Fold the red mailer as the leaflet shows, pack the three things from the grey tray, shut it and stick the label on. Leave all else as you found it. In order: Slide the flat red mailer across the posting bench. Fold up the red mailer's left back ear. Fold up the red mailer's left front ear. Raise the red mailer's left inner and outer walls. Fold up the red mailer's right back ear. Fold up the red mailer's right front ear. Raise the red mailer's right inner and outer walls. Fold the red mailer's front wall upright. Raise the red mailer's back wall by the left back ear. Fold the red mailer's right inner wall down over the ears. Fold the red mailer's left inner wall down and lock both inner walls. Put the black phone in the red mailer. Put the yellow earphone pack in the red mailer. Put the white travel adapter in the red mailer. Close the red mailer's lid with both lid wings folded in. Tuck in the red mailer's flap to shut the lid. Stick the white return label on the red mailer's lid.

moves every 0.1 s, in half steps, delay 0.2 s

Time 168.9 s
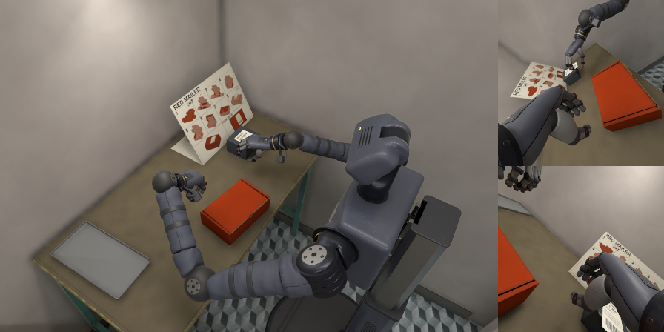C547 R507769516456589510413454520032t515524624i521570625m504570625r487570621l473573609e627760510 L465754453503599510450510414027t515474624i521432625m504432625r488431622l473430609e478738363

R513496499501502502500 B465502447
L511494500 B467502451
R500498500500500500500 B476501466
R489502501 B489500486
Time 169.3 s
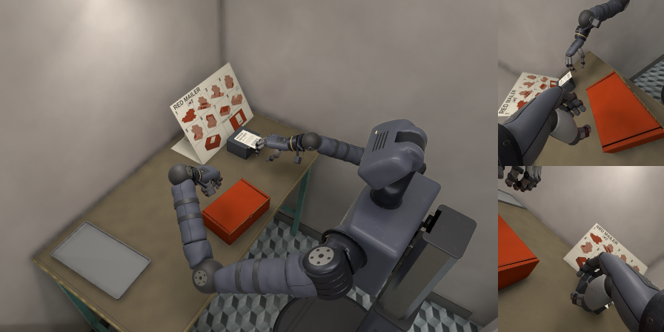C547 R531769519457589515416454530032t515524624i521570625m504570625r487570621l473573609e648760500 L482754461505599510441510420027t515474624i521432625m504432625r488431622l473430609e485738370

R487504501 L486506499
hold
R498502501
hold
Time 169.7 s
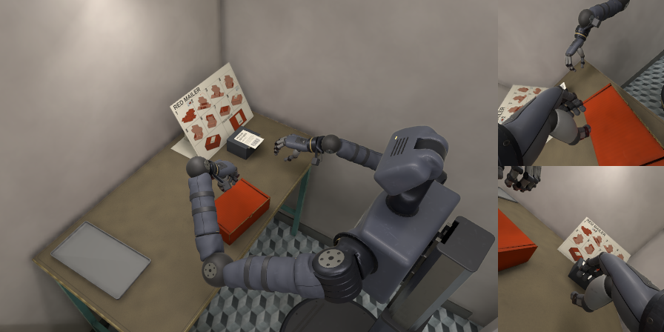C547 R545769519458589518418454535032t515524624i521570625m504570625r487570621l473573609e660761493 L492753465504599509436510424028t515474624i521432625m504432625r488431622l473430609e489738374

hold
hold
hold
hold
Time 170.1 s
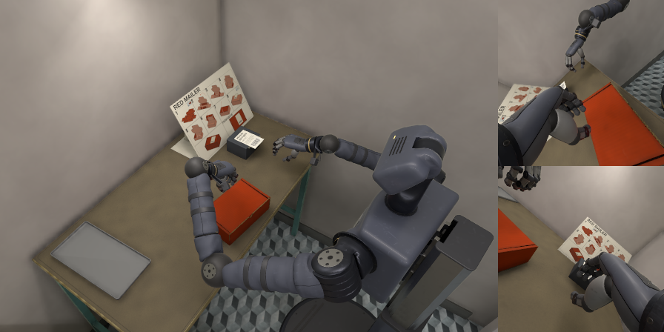C547 R543769519458589518418454535032t515524624i521570625m504570625r487570621l473573609e659761493 L491753464505599509436510424028t515474624i521432625m504432625r488431622l473430609e489738373

hold
hold
Re509474520
Re517450539
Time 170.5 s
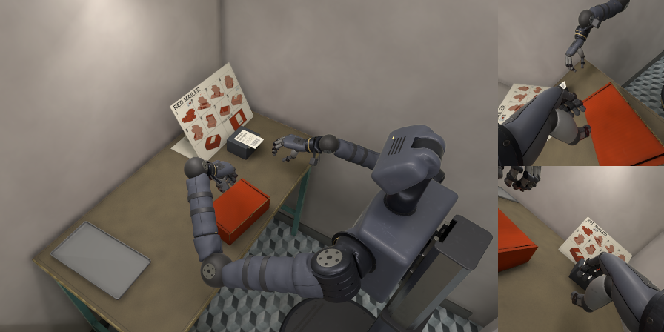C547 R543769519458589518418454535032t515524624i521570625m504570625r487570621l473573609e659761493 L491754464505599509436510424028t515474624i521432625m504432625r488431622l473430609e489738373

Re516442541
Re514442538
Re511442535
Re506446531
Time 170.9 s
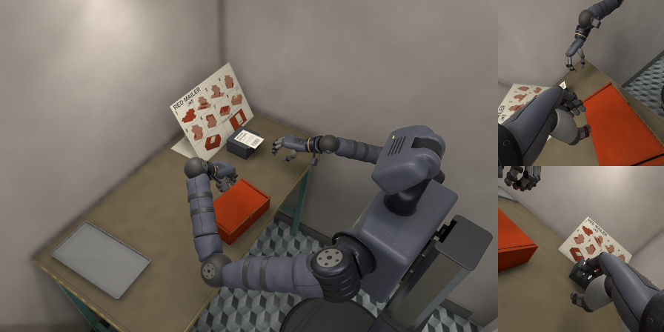C547 R543769519458589518418455535032t515524624i521570625m504570625r487570621l473573609e662752499 L491754464505599509436510424028t515474624i521432625m504432625r488431622l473430609e489738373

Re504448528
Re500450525
Re498452522
Re497454520
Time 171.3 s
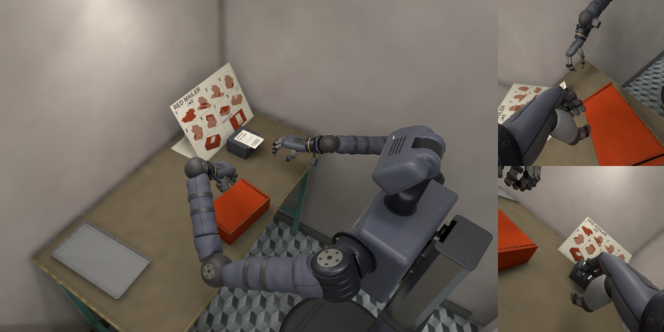C547 R543769519458589518418454535032t515524624i521570625m504570625r487570621l473573609e664740506 L491754464505599509436510424028t515474624i521432625m504432625r488431622l473430609e489738373

Re496456518
Re493458516
hold
Re497488504
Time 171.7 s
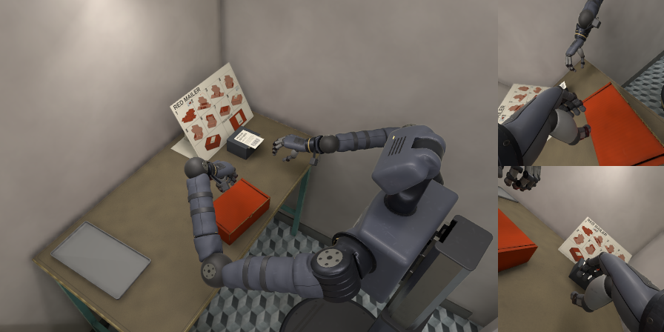C547 R543769519458589518418454535032t515524624i521570625m504570625r487570621l473573609e663730511 L491754464505599509436510424028t515474624i521432625m504432625r488431622l473430609e489738373

hold
hold
hold
R485504522506500515500 L479518487499496503500
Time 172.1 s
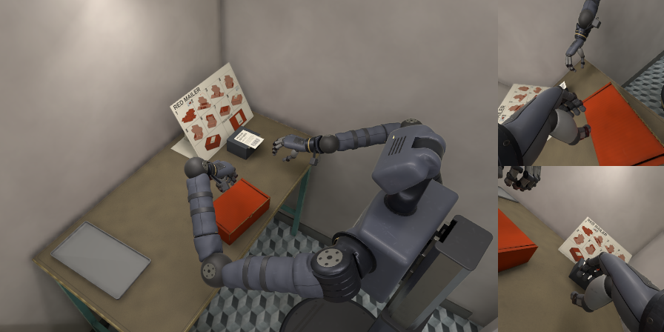C547 R543769519458589518418454535032t515524624i521570625m504570625r487570621l473573609e663726512 L491754464505599509436510424028t515474624i521432625m504432625r488431622l473430609e489738373

R469508547511500528500 L458536473497490504500
R466518558513500532500 L445546467496484505500
R467526560516500532500 L440548467494482506500
R470532561515500531500 L447544470492484507500
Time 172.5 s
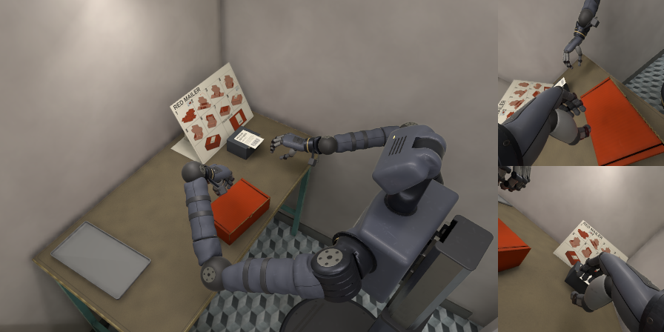C547 R539770524449583521423445533032t515524624i521570625m504570625r487570621l473573609e662731511 L487758462503600509439509421028t515474624i521432625m504432625r488431622l473430609e488739370

R473536559512500530500 L456536474492488507500
R476532555511502528500 L472526483493494504500
R479530548512502525500 L487512493497498502500
R485524538510502522500 L497500499
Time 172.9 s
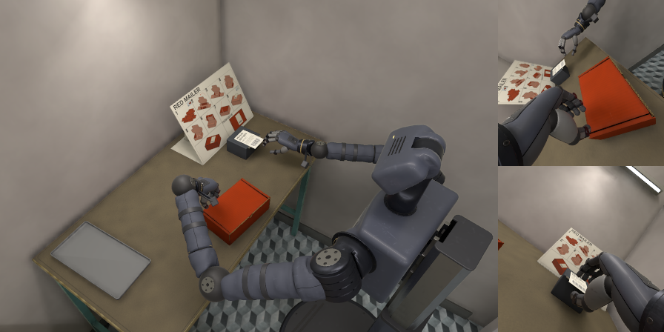C547 R531775538431566529439425526032t515524624i521570625m504570625r487570621l473573609e657754499 L475767455498600503448502414028t515474624i521432625m504432625r488431622l473430609e488740364

R493514520505502513500
R498500505503502505500
R501496502
hold
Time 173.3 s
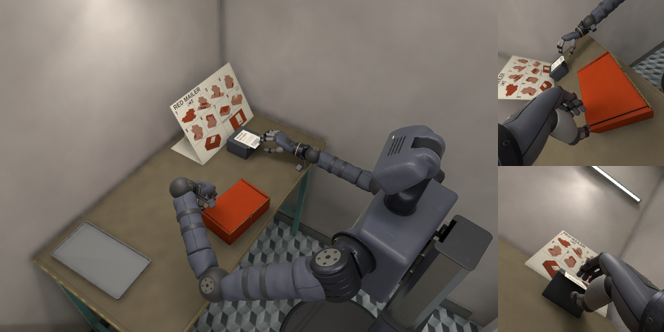C547 R528780546422554533451416521032t515524624i521570625m504570625r487570621l473572609e642773481 L473769454497600502449500414028t515474624i521432625m504432625r488431622l473430609e488740364

hold
hold
R498496501 L499500498
R500494500
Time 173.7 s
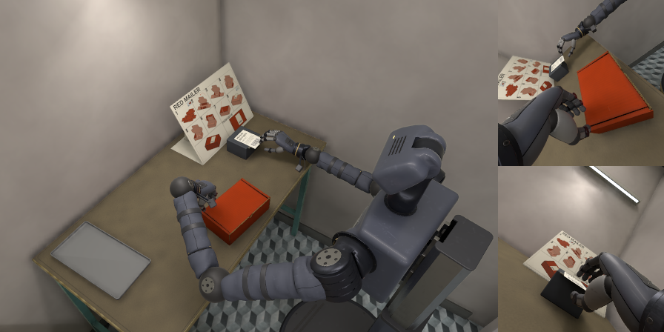C547 R528780546422553534451415521032t515524624i521570625m504570625r487570621l473572609e641774480 L473769454497600502449500414028t515474624i521432625m504432625r488431622l473430609e488740364

hold
hold
R486504508i500499500m500499500r500499500l500498500
R473508517t500504500i500496500m500495500r500495500l500495500
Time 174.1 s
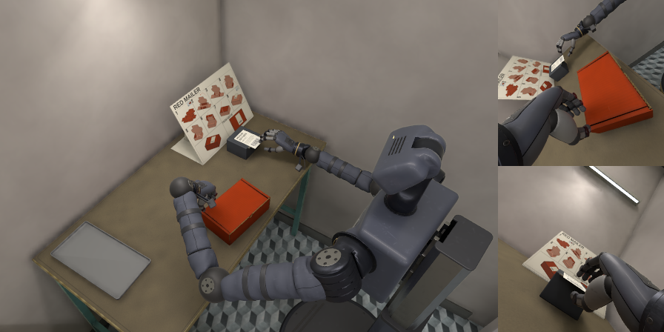C547 R528779546422553534451415521032t515524624i521570625m504570625r487570621l473572609e642773481 L473769454497600502449500414028t515474624i521432625m504432625r488431622l473430609e488740364

R471504521i500496500
R475500516i500496500m500495500r500495500l500495500
R482498513t499503500i500496500m500495500r500495500l500495500
R489498509i500496500m500495500r500495500l500495500
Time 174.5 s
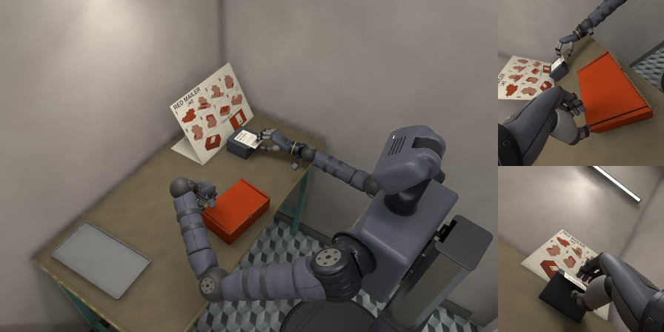C547 R523780549422553533451415521025t516526624i521567625m504566625r487566621l473568609e635773482 L473769454497600502449500414028t515474624i521432625m504432625r488431622l473430609e488740364

R495498503t500503500i500495500m500495500r500495500l500495500
R498498501t500503500i500495500m500495500r500495500l500495500
Rt500503500i500495500m500495500r500495500l500495500
Rt500504500i500495500m500495500r500495500l500494500
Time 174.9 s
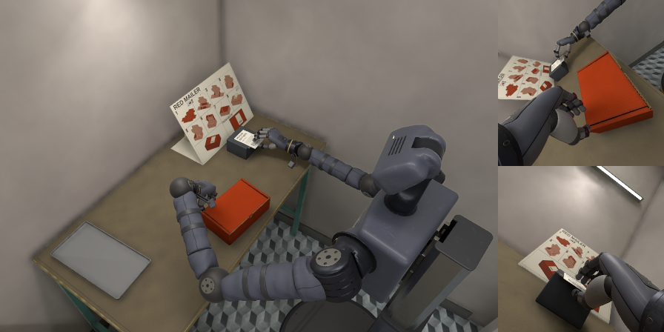C547 R520780551422553534451415521017t515529624i521562625m504560625r487560622l473562609e632772483 L473769454497600502449500414028t515474624i521432625m504432625r488431622l473430609e488740364

R500498500i500495500m500495500r500495500l500494500
Rt500504500i500495500m500495500r500495500
Rt500504500i500495500
Rt500504501
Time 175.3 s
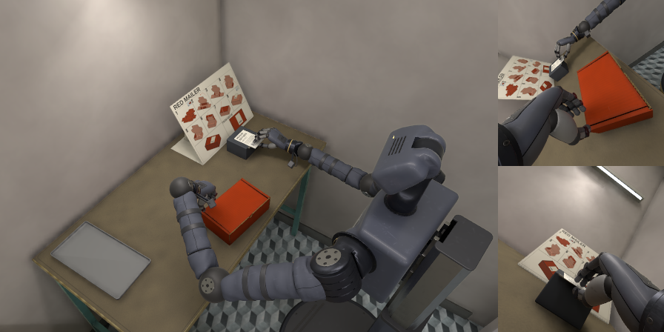C547 R520780551422553534451415521008t515533624i521556625m504555625r487555622l472556609e632772483 L473769454497600502449500414028t515474624i521432625m504432625r488431622l473430609e488740364

Rt500501500r500499500l500499500
R500500500t500504499i500497499m500498499r500496500l500496500
Rt501508497i500495498m500497498
hold
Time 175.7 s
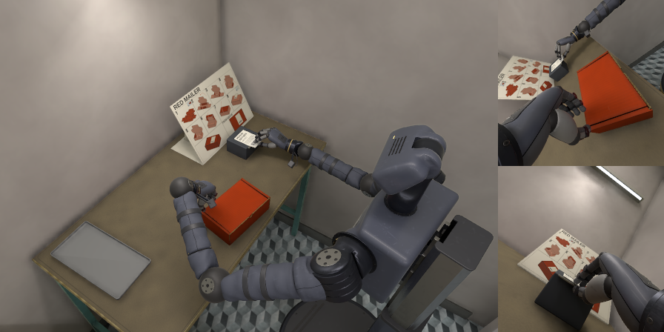C547 R520779551422553534452415521001t515536625i521552626m504552626r487551622l472553609e632772483 L473768454497600502449500414028t515474624i521432625m504432625r488431622l473430609e488740364

Rt501509497i499494498m500496498
Rm500496499r501497499
R502494499
R503484498
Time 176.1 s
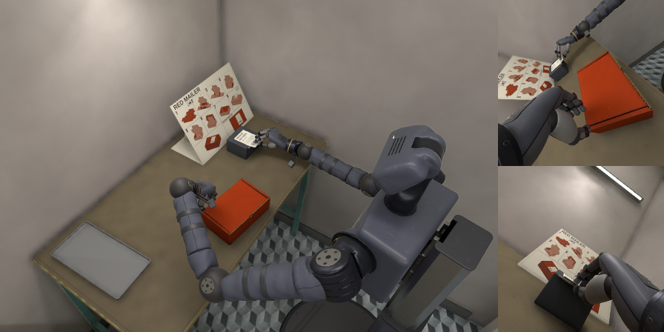C547 R520779551422553534452415521000t515537624i521551626m504551625r487549622l472549609e632771483 L473769454497600502449500414028t515474624i521432625m504432625r488431622l473430609e488740364

R503468498i500495498
R505448497
R495428496
R479414491
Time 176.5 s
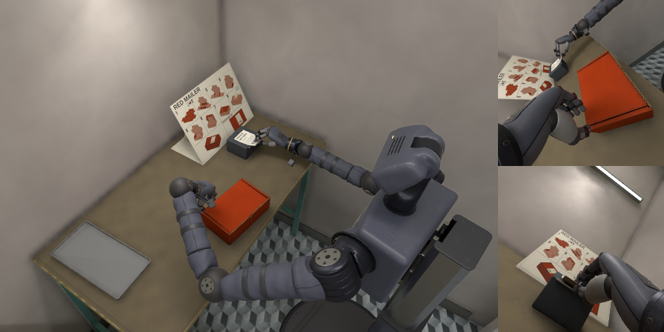C547 R520776551422553534451415521000t515539624i520550625m504550625r488546622l472549609e634770485 L473769454497600502449500414028t515474624i521432625m504432625r488431622l473430609e488740364

R473424481
R480456465502502499500
R495480450501504497500e522474522
R508488436501504497500e533478518
